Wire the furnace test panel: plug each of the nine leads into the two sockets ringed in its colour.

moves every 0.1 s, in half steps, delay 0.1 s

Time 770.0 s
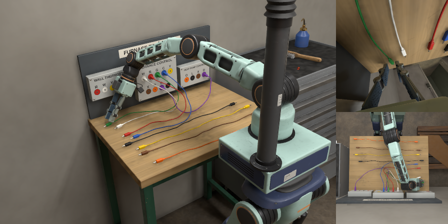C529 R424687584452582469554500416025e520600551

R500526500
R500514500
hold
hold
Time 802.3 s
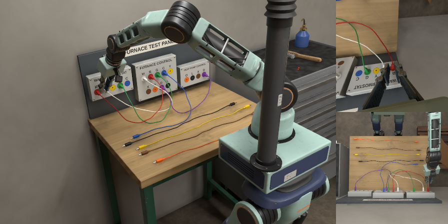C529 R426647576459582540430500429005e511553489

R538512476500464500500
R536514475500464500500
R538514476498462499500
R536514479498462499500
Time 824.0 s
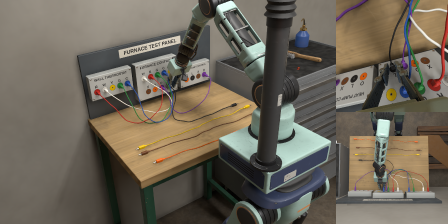C529 R496673635471582549414500449021e537557539

R506490490
R515470472
R523444462
R524420461
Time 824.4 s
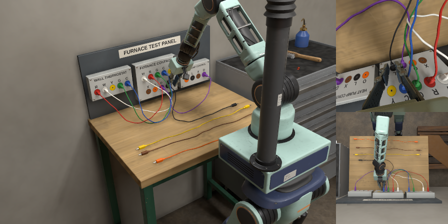C529 R499666630471582549414500449021e541550534

R522412464500506500500
R519414472498518499500
R527434479498528499500
R545464480500534500500e461488432
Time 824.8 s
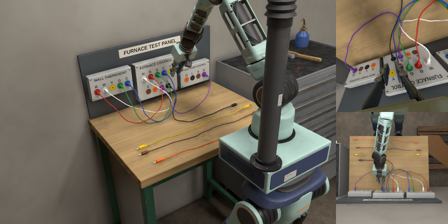C529 R504649623477582552408500460021e538541517

R561492483501536498500e461498449
R562510486499536497500
R560518489498538499500
R556520492500538500500
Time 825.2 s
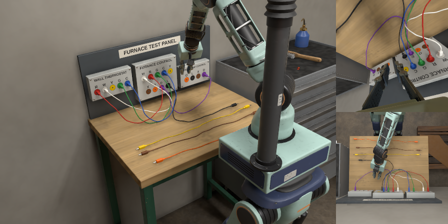C529 R517649620492582556401499486021e530542508

R556524489501538498500
R553524490499538497500
R552524491501538498500
R552524491500538500500
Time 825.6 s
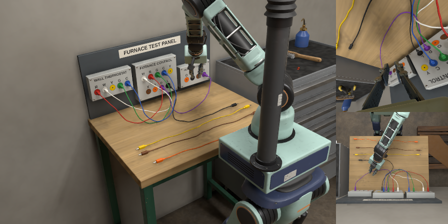C529 R529654618509582557401500515021e518549504

R551526489500536500500
R550526490499536497500
R550526490499536497500
R552528491500538500500
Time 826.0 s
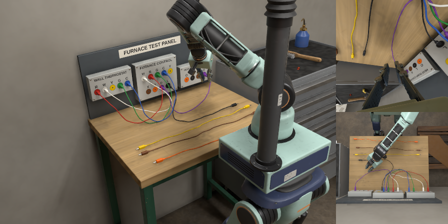C529 R540660615524582552409500542021e507560503

R553528490500536500500
R551528489500536500500
R551530489500538500500
R554534488498538499500
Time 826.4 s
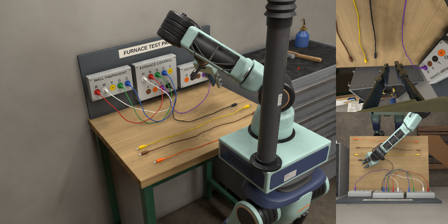C529 R551666613537582543425499566021e500572506

R555536486498536499500e476566525
R555540486501536498500e481564528
R550542486501532498500e489554531
R542538488500524500500e495542527
